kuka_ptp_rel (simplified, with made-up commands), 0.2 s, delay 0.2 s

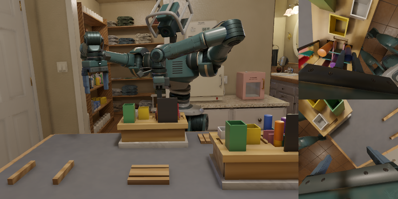R joints 104 32 -90 82 -79 98 -40, 518 -157 245, 0 0 -100, 100 1 0, 110. L joints 113 28 -109 115 -74 74 16, 376 72 166, 0 -1 -100, -91 -42 0, 21. Torso joints 437. Base. Camera 1238 494 365, -86 -47 -18, -47 88 -4

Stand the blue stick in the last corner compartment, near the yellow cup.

L: GRIP(36.4)
